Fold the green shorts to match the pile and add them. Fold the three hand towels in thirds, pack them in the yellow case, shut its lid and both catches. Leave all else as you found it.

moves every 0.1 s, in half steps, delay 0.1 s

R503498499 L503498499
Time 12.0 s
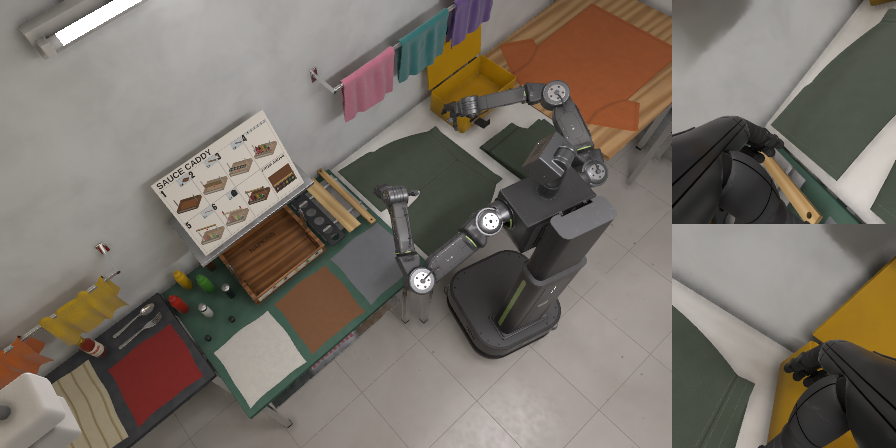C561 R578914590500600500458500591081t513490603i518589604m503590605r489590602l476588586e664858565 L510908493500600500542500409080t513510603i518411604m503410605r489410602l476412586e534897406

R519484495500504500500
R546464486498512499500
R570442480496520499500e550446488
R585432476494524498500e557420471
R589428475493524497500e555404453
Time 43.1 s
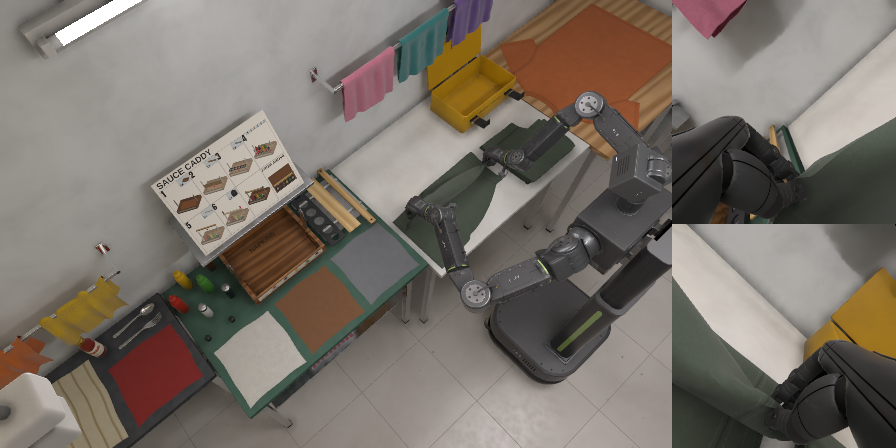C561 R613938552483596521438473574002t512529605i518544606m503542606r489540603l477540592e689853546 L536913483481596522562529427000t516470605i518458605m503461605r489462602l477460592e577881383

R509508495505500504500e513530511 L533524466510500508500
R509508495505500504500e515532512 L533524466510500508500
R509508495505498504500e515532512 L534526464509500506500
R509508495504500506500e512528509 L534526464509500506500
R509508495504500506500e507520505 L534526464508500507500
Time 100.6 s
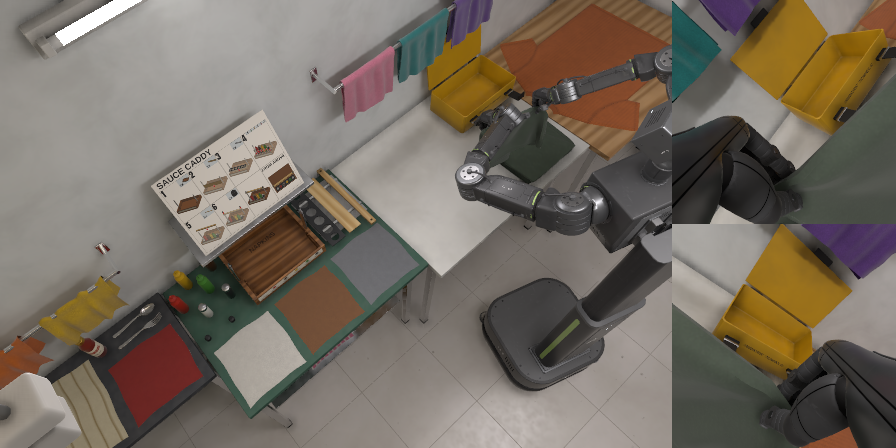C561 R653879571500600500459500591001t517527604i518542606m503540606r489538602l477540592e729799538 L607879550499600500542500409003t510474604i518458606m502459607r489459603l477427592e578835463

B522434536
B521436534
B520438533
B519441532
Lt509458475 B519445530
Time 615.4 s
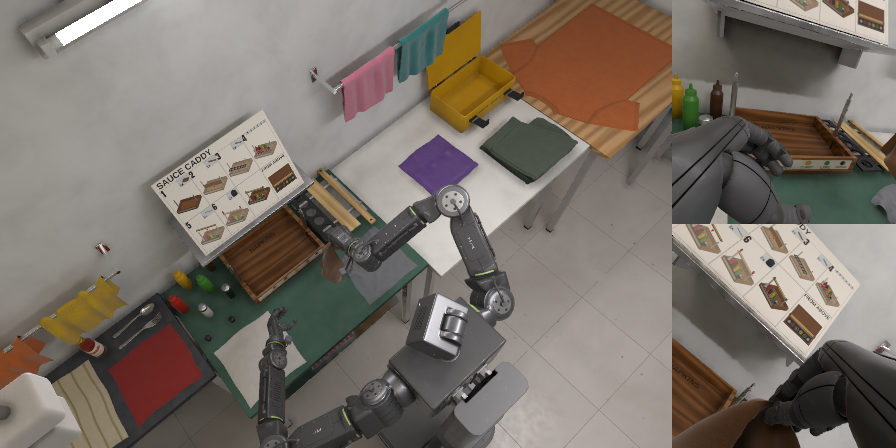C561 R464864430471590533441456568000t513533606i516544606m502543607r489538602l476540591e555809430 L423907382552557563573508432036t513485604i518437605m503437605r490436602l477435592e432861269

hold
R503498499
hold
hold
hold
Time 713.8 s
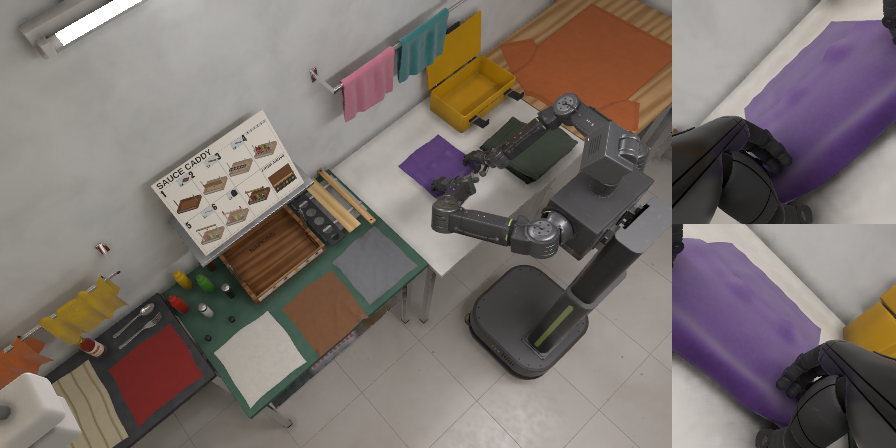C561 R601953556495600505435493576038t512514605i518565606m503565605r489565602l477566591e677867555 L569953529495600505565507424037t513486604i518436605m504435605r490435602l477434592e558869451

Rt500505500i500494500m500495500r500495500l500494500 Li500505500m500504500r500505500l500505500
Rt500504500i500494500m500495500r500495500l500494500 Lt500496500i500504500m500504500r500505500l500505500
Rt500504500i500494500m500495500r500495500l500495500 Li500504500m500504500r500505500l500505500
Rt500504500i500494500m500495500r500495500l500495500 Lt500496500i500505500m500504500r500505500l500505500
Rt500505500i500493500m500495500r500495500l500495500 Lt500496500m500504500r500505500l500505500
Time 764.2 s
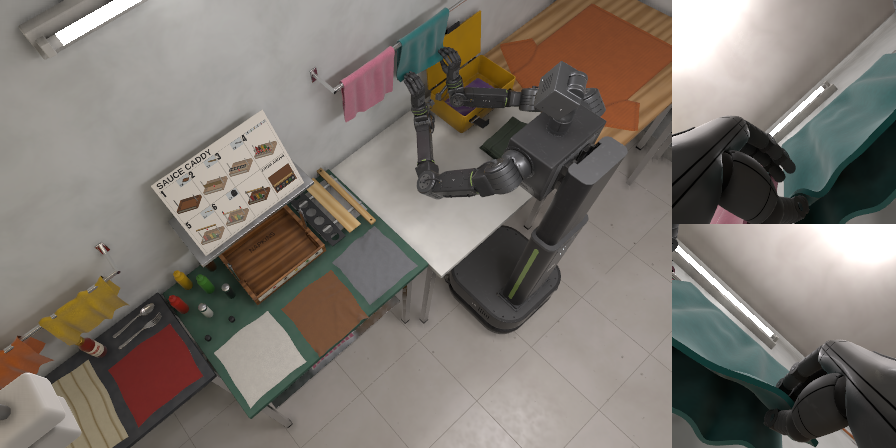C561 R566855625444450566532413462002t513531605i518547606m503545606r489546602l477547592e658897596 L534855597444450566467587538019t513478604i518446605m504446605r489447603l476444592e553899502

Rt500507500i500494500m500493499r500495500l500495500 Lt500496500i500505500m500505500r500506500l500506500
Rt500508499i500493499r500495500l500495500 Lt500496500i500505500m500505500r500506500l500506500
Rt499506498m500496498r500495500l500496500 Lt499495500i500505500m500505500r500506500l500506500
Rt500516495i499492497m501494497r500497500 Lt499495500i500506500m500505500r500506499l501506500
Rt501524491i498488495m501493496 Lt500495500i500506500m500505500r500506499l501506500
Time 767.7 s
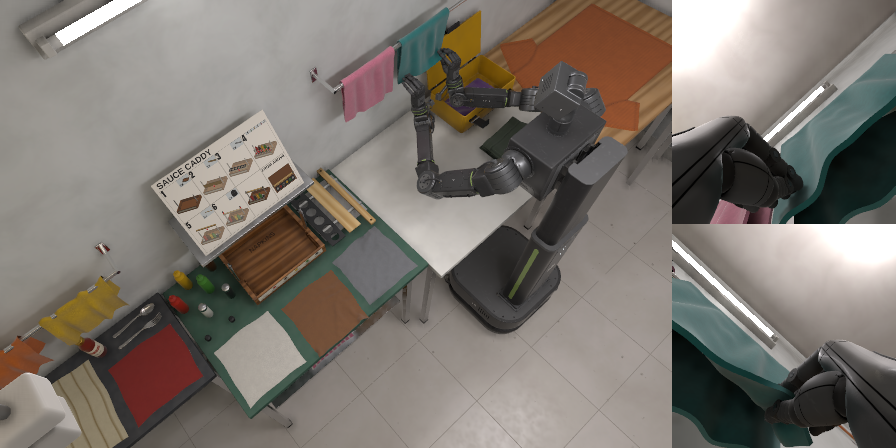C561 R566855625444450566532413462000t514534606i519545606m503540606r489538602l476540592e658897596 L534855597444450566467587538000t511460603i518463604m503461605r489462602l477461592e553899502

hold
hold
hold
hold
hold
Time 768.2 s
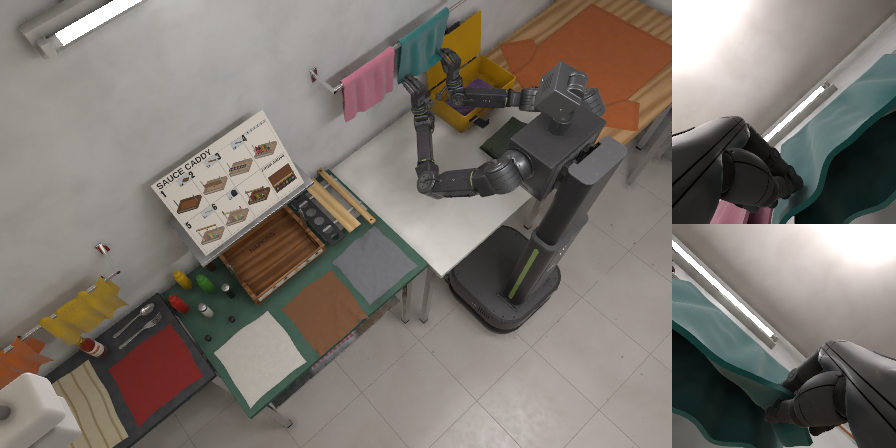C561 R566855625444450566532413462000t514534606i519545606m503540606r489538602l476540592e658897596 L534855597444450566467587538000t511460603i518463604m503461605r489462602l477461592e553899502

hold
hold
hold
hold
hold
hold
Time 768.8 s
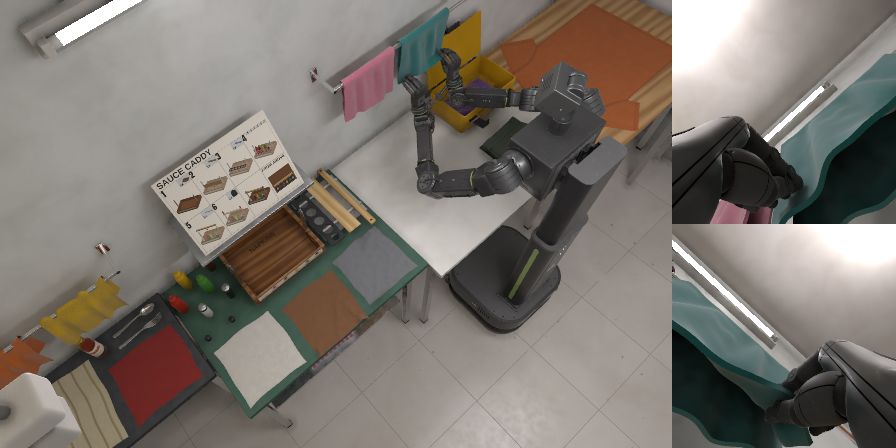C561 R566855625444450566532413462000t514534606i519545606m503540606r489538602l476540592e658897596 L534855597444450566467587538000t511460603i518463604m503461605r489462602l477461592e553899502

hold
hold
hold
hold
L503500497t504484492i498508496m501505497r500499500l500499500
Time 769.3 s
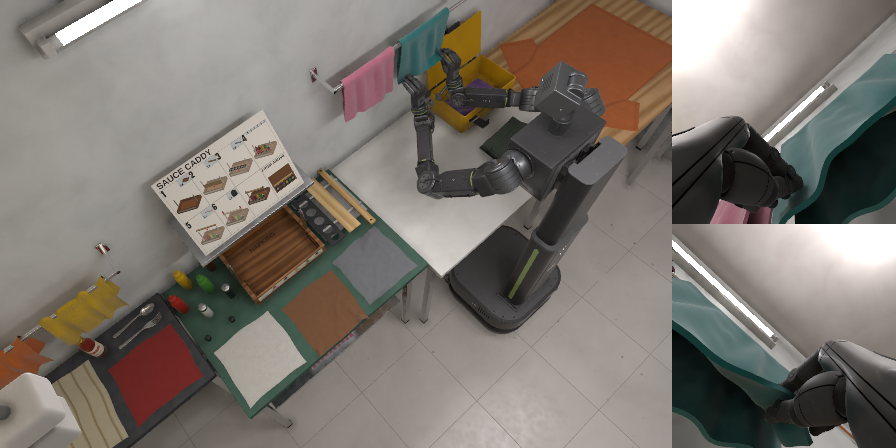C561 R566855625444450566532413462000t514534606i519545606m503540606r489538602l476540592e658897596 L534855597444450566467587538000t511460603i518463604m503461605r489462602l477461592e553899502

L503504497t502496497i499498500m500496500r499492501l497492501
L504506495t502516501i501483502m500481501r499478502l498480501
L504508495t502526502i502475502m500477500r499476500l500475500
L505508493t502527503i501478502m500481501r501485499l502482499
L507508494i499485500m500489500r502492498l501492499
L507508494r501495499l501496499
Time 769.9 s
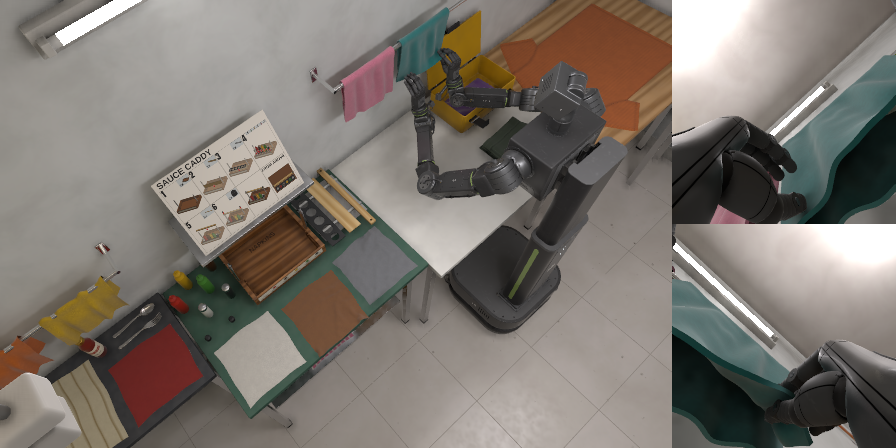C561 R566855625444450566532413462000t514534606i519545606m503540606r489538602l476540592e658897596 L535857597444450566467587538027t512480605i519441606m503440606r488439603l476437593e554900502

L506508496
L504508495
L504508495
L505508493
L505508493
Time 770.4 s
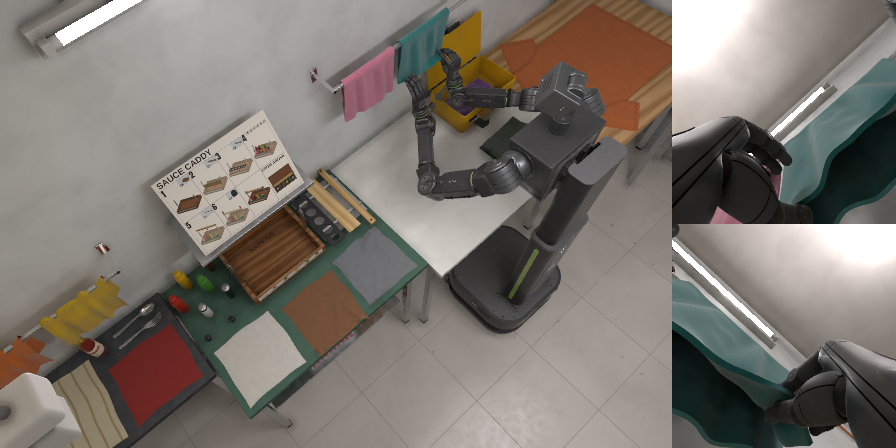C561 R566855625444450566532413462000t514534606i519545606m503540606r489538602l476540592e658897596 L536859596444450566467587538039t512487605i518435606m503435606r489434602l477433592e554901501

L505506493
L505506493
L506508496
L506508496
hold
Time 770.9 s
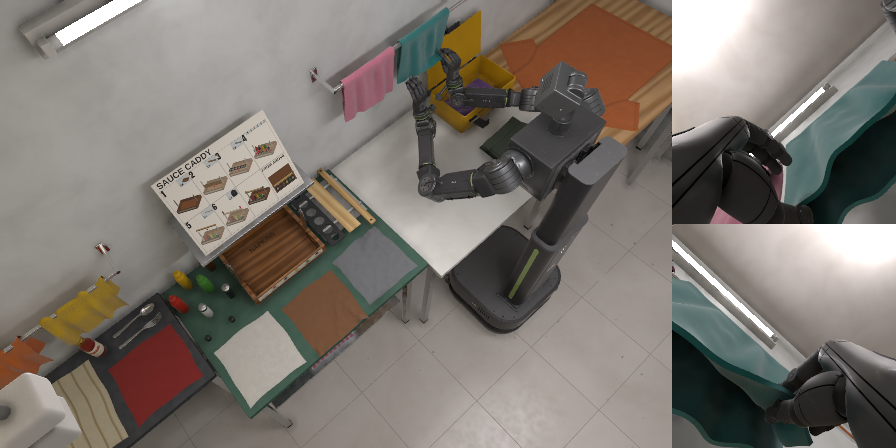C561 R566855625444450566532413462000t514534606i519545606m503540606r489538602l476540592e658897596 L536861595444450566467587538039t512487605i518435606m503435606r489434602l477433592e554902500

L503502497
hold
hold
hold
hold
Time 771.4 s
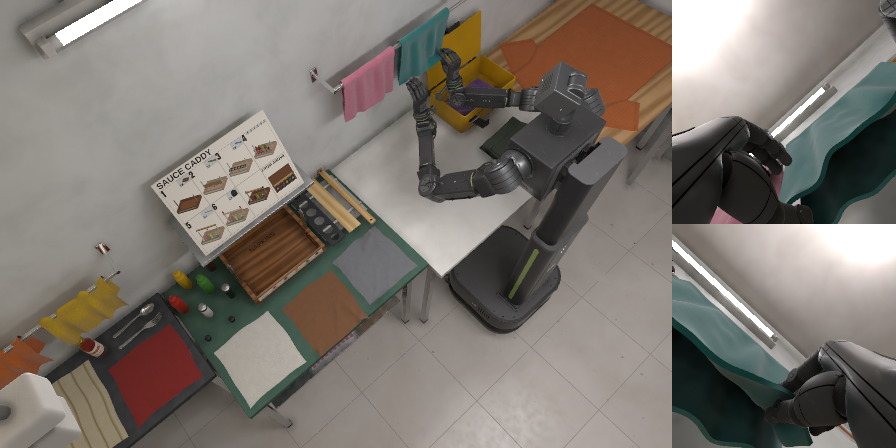C561 R566855625444450566532413462000t514534606i519545606m503540606r489538602l476540592e658897596 L537861595444450566467587538039t512487605i518435606m503435606r489434602l477433592e555902500

hold
hold
L496498505
L489498513
L484498519
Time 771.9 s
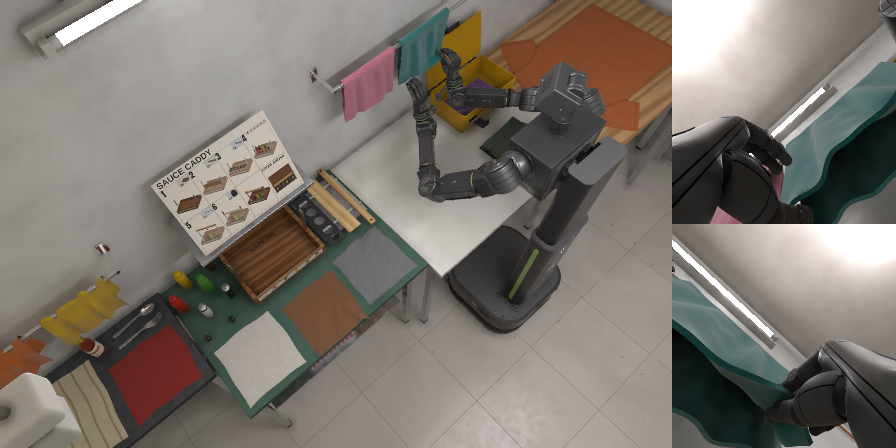C561 R566855625444450566532413462000t514534606i519545606m503540606r489538602l476540592e658897596 L536861595444450566467587538039t512487605i518435606m503435606r489434602l477433592e555901501

L484498519
L490498513
hold
L500498500
hold
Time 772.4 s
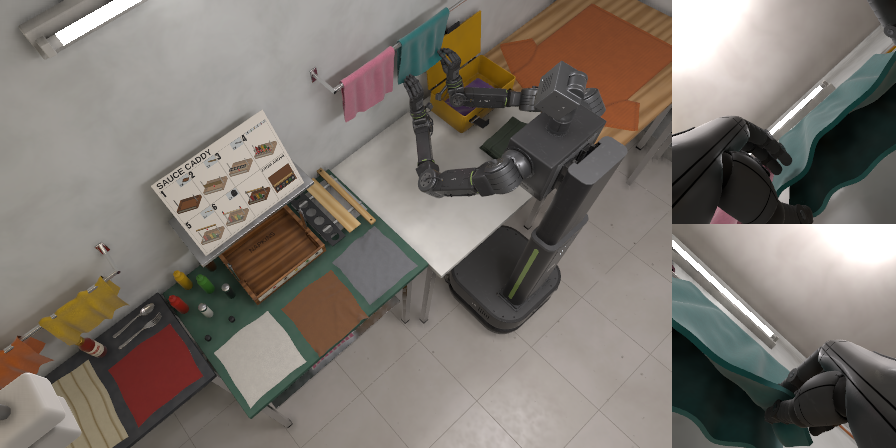C561 R566855625444450566532413462000t514534606i519545606m503540606r489538602l476540592e658897596 L533861599444450566467586538039t512487605i518435606m503435606r489434602l477433592e555900504

hold
hold
hold
L503492499
L503486499
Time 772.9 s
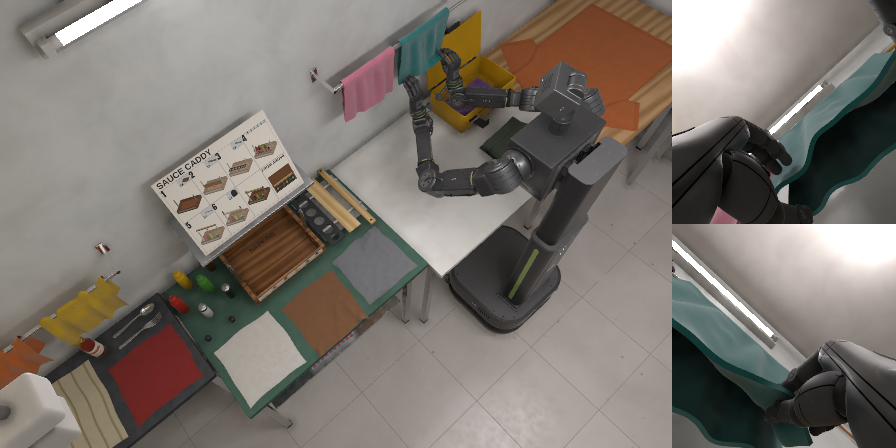C561 R566855625444450566532413462000t514534606i519545606m503540606r489538602l476540592e658897596 L533861599444450566467587538039t512487605i518435606m503435606r489434602l477433592e555900504

L501480498
L501480496
L501480496
L503480497
L503480499
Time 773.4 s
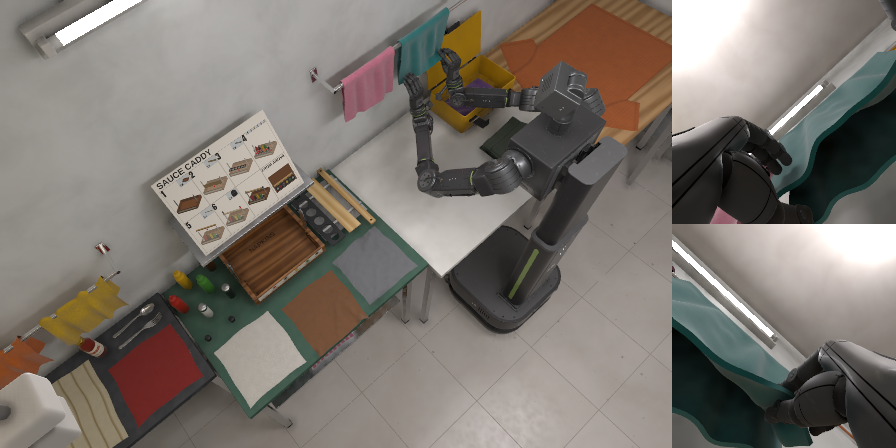C561 R566855625444450566532413462000t514534606i519545606m503540606r489538602l476540592e658897596 L533858599444450566467587538039t512487605i518435606m503435606r489434602l477433592e554899503

L503480499
hold
hold
hold
hold
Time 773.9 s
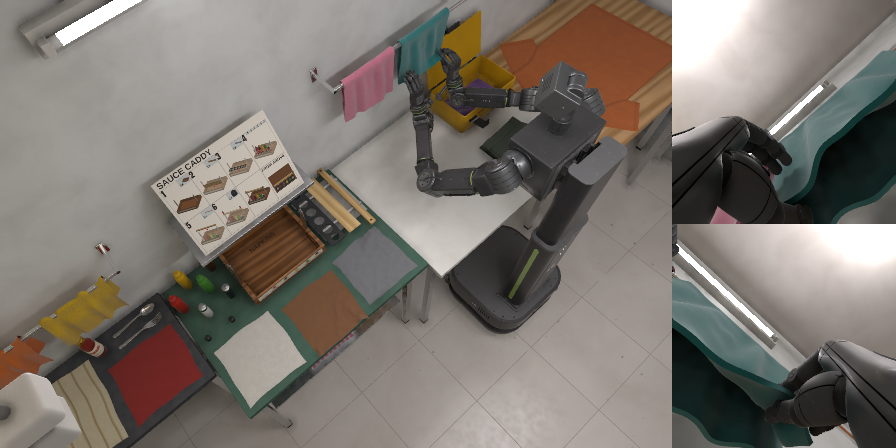C561 R566855625444450566532413462000t514534606i519545606m503540606r489538602l476540592e658897596 L533855599444450566467587538039t512487605i518435606m503435606r489434602l477433592e553898504

L501498498t500493500i500506500m500506500r500505500l500505500
L500498500
L499498502t500493500i500506500m500506500r500505500l500505500
L499498502t500494500i500506500m500506500r500505500l500505500
L499498502t500495500i500506500m500506500r500505500l500505500
L499498502t500495500i500506500m500506500r500505500l500505500
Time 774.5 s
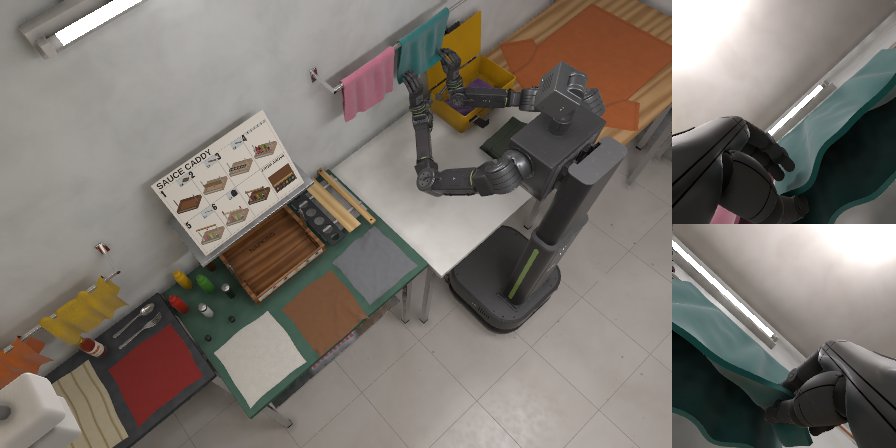C561 R566855625444450566532413462000t514534606i519545606m503540606r489538602l476540592e658897596 L533855599444450566467587538020t513477605i518444606m503444606r489442602l477441592e553898504

L499498502t500495500i500506500m500506500r500505500l500505500
L499498502t500495500i500506500m500506500r500505500l500505500
L499498502t500494499i500506499m500507499r500505500l500505500
L499498502t500494499i500507499m500507499r500505500l500505500
Lt500495500i500506500m500506500r500505500l501505500
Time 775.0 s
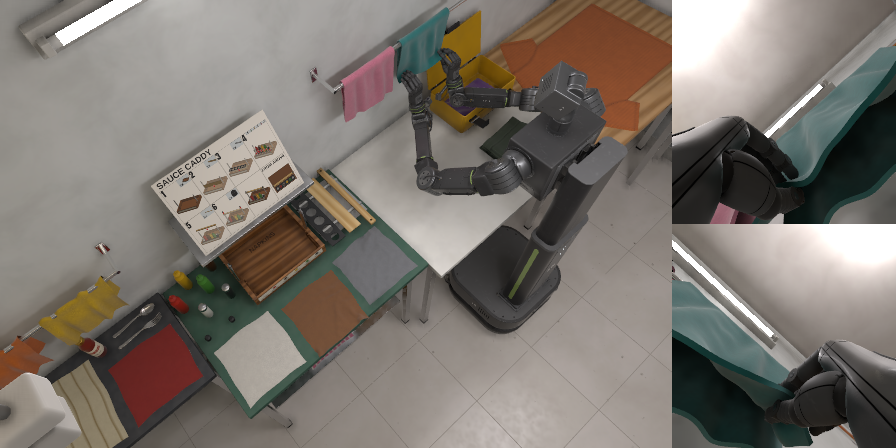C561 R566855625444450566532413462000t514534606i519545606m503540606r489538602l476540592e658897596 L532855600444450566467587538004t513470605i518452605m503453606r489449602l476448592e553898505

Lt500496500m500506500r500505500l501506500
L501498498t500494500i500506499m501507499r500505500l500505500
Li500506498m501505498r500506500l500506500
Lt501487496i499508497m501505497r500508500l500506500
Lt502478492i498512496m501508496
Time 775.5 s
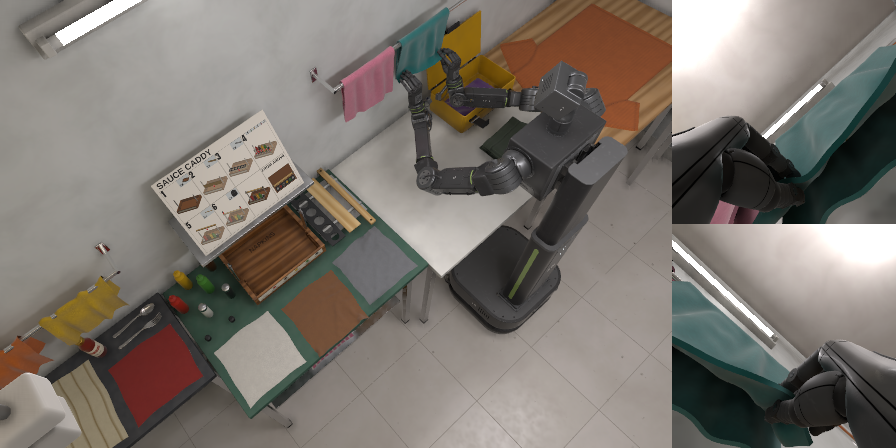C561 R566855625444450566532413462000t514534606i519545606m503540606r489538602l476540592e658897596 L532855600444450566467587538001t512470606i518456606m503456607r489458603l477457592e553897505

Lt503473488i498515494m501510495
hold
Ll500501500
hold
hold
hold
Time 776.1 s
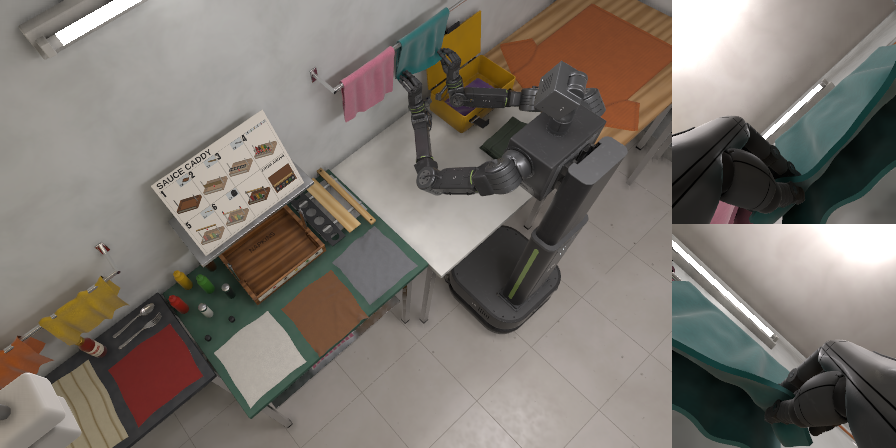C561 R566855625444450566532413462000t514534606i519545606m503540606r489538602l476540592e658897596 L532855600444450566467587538000t513470606i519458605m505456607r489462602l477460592e553897505

hold
R507490492498500499500 L511490487498500499500
R514482486495500496500 L518480477495500496500
R518474481493500495500 L524474471493502495500
R519472480492500493500 L526472467493502495500
R519470480494500493500 L528472468493500495500
R519470480494500493500 L525470469492500493500e507518471
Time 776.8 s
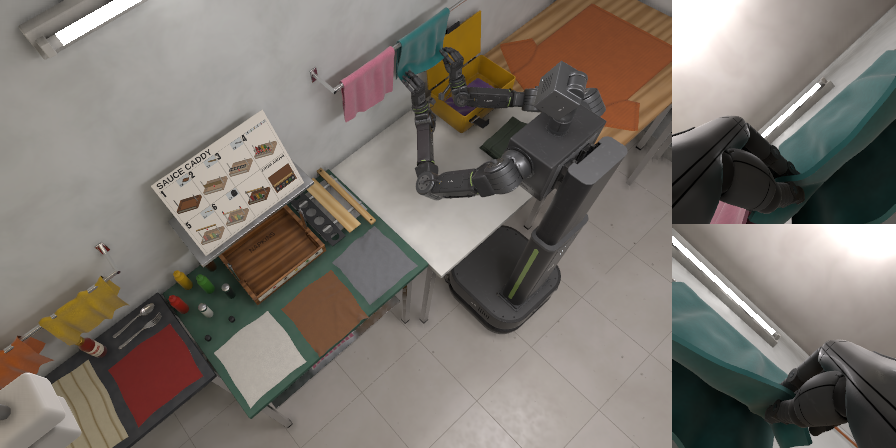C561 R569851623442455568529411466000t514534606i519545606m503540606r489538602l476540592e663899596 L536851596443454568470589535000t513470606i519458605m505456607r489462602l477460592e552900499

R518466481492500493500 L521464474492500493500
R516456481490500492500 L520456478490500492500
R516450483490500492500 L516450481490500492500
R516448483490500492500 L516448483488500491500
R516448483490500492500 L514448482488500491500
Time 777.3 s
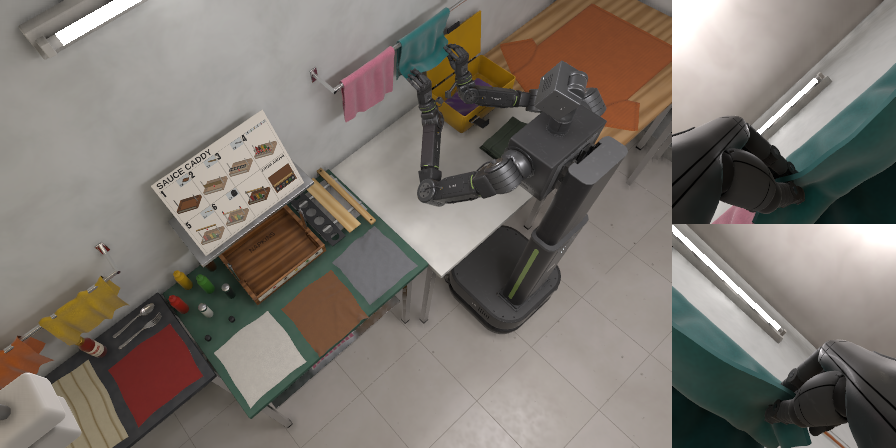C561 R572843619440463571524407472000t514534606i519545606m503540606r489538602l476540592e666900596 L539843592440463571476593528000t513470606i519458605m505456607r489462602l477460592e554903495

R516448483488500491500 L516448483488500491500
R514448482488500491500 L516448483490500492500
R513452484488500491500 L515450484490500492500
R511464487 L511464487
R507480492
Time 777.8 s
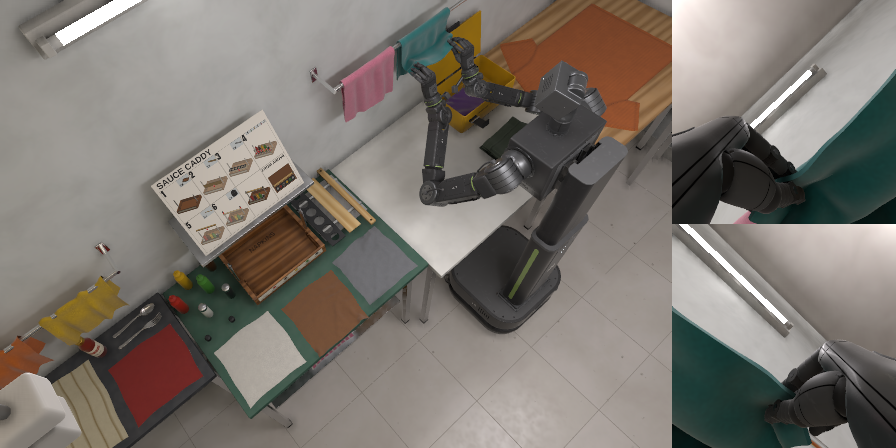C561 R574833616438473573518404480000t514534606i519545606m503540606r489538602l476540592e665901594 L542833589438473573482596520000t513470606i519458605m505456607r489462602l477460592e556904496

hold
hold
hold
hold
hold
B497500500
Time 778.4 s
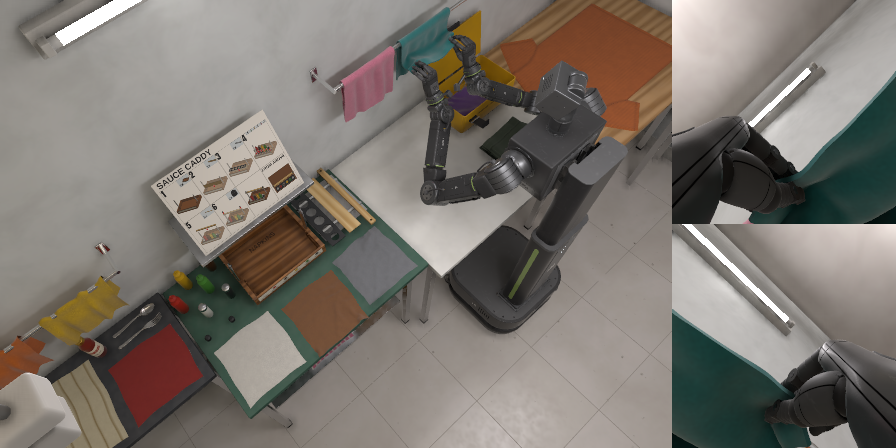C561 R574832616437474573517403480000t514534606i519545606m503540606r489538602l476540592e665901594 L542832588437474573483596520000t513470606i519458605m505456607r489462602l477460592e556904496

B487501500
B474501500
B460502500
B449502501
B441502501
